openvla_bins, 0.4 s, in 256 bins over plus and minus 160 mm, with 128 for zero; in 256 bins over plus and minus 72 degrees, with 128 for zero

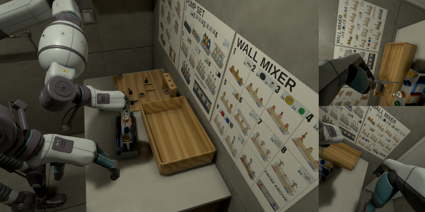R -195 178 533, -2 72 69, 99 -7 10, 119, tips 21 -14 152, 30 130 154, 6 130 154. L -146 -7 776, 13 4 99, -99 4 13, 0, tips 21 -48 153, 24 -70 155, 9 -56 79. Camera 1711, 2 -72 -69

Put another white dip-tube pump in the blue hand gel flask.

128 128 128 128 128 128 255 128 128 128 128 128 128 128 128 128 128 129 133 127 130 128 0 128 128 128 128 128 128 128 128 128
